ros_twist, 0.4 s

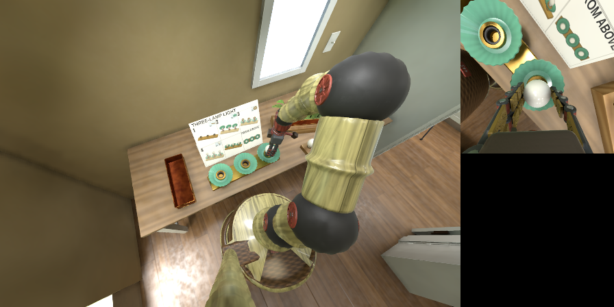R 427 -147 128, 0 0 -100, 92 -40 0, 56. Base. Camera 39 176 901, 46 -10 -88, -21 -98 0

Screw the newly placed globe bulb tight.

twist: {linear: {x: 0.000, y: 0.000, z: -0.002}, angular: {x: 0.03, y: 0.00, z: -2.07}}
gripper: {position: 0.052}
cmd_vel: {linear: {x: 0.000, y: 0.000}, angular: {z: 0.000}}
